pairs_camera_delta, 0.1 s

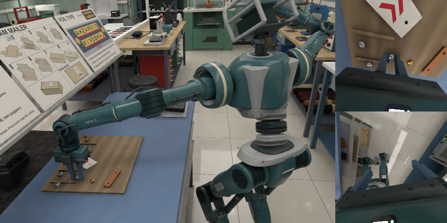R 524 -360 1464, 5 90 43, 90 -23 38, 110. L -330 235 993, 6 91 42, 99 1 -15, 21. Base. Camera 646, -5 -90 -43

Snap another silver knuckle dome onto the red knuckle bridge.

R: position x=+0 y=+0 z=+0 | L: position x=+1 y=-27 z=-7 grip=-11 | base forward=+0 left=+0 turn_left=+0.0
